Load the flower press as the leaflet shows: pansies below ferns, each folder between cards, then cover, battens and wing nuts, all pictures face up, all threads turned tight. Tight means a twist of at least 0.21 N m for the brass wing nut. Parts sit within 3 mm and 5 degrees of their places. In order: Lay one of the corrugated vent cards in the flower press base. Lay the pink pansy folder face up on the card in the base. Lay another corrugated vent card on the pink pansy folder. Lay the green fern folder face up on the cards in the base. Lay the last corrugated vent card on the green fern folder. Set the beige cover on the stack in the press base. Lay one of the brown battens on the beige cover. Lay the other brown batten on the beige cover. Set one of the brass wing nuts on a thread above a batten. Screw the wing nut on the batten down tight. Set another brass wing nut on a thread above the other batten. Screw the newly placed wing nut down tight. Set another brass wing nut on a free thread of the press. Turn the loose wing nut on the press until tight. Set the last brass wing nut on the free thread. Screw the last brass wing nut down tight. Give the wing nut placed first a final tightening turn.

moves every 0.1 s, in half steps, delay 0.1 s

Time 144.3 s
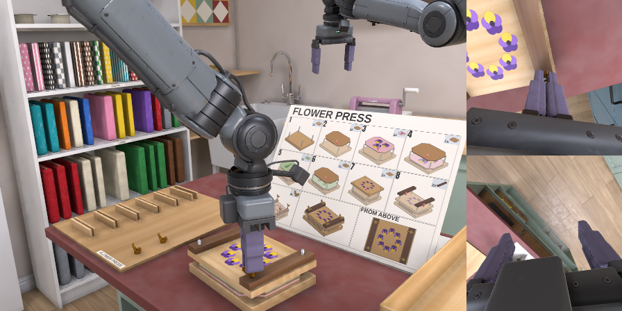C515 R573523574499599516597497525094e616494489 L505587403500600500525500403006e457470358

L498500500500480502500e541512453
L498500500500488502500e528508470
hold
hold
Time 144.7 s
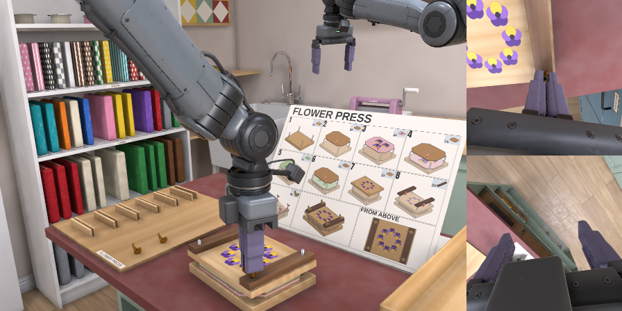C515 R573523574499599516597497525094e616494489 L505587403500600500536500407006e465472349

hold
L500500500500546500500
L500500500500592500500
L498500502500608500500
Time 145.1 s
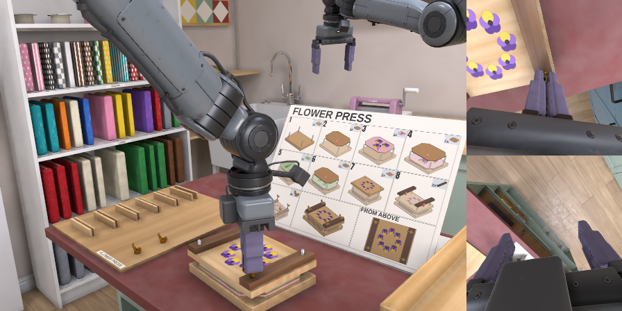C515 R573523574499599516597497525094e616494489 L505587403500600500513500401006e464472350

L500500500500608500500
L500500500500610500500
L500500500500610502500
L500500500500608502500
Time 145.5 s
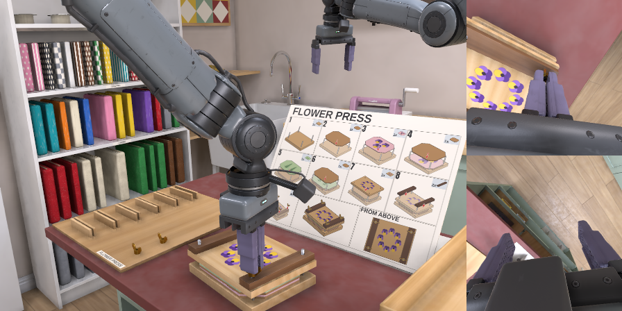C515 R573523574499599516597497525094e616494489 L505587403500600500435500424006e458470358

L500500500500610500500
L500500500498610500500
L500500500498608500500
L500500500500608500500
